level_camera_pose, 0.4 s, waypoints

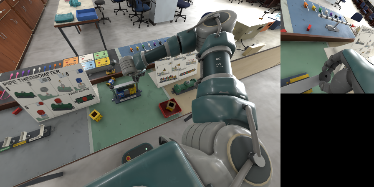R -25 483 430, 0 100 0, 40 0 91, 22, tips 15 27 124, 24 63 125, 6 64 125, -10 43 56, -22 42 51. Base. Head -24 57. Camera 653, 0 84 54, 100 0 0
R494621357500600500540500591022t500500500i500500500m500500500r500500500l500500500 B500500500 E500500

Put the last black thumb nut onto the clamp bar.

R494621357500600500572500570007t502517495i499493498m500491497
